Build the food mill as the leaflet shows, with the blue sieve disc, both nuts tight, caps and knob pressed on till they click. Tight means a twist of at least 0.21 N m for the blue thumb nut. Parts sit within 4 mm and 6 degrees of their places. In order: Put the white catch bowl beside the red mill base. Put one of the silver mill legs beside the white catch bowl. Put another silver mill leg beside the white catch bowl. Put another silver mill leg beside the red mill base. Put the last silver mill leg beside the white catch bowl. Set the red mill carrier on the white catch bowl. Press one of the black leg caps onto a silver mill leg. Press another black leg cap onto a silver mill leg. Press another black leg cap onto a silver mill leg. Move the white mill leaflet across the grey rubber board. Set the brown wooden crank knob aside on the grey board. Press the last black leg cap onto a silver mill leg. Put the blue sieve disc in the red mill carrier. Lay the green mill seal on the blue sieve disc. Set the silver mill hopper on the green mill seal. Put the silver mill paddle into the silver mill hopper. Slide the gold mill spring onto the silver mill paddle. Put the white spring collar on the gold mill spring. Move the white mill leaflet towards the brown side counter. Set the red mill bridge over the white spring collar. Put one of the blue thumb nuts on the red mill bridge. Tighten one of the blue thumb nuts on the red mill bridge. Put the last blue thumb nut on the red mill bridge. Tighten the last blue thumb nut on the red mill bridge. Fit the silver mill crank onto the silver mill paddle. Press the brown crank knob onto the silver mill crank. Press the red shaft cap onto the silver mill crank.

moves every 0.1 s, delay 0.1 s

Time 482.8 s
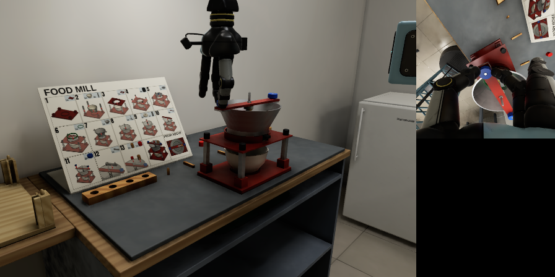C517 R511536453500600500474500597022t500477675i530603674m500522677r470597676e554364422

hold
hold
Rt500516494i500504497m500475490
Rt500506498i500502499m500491497
Rt500499500i500501500m500500501
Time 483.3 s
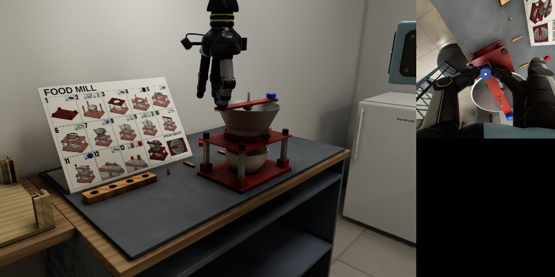C517 R511536452500600500472500596022t500476675i530602674m500522677r470597676e554364422

Rm500500499
Rt500499500m500500499
Ri500499500m500500499
Rt500497500i500504498m500502500r500505497
Rt500493500i500510493m500506500r500513493
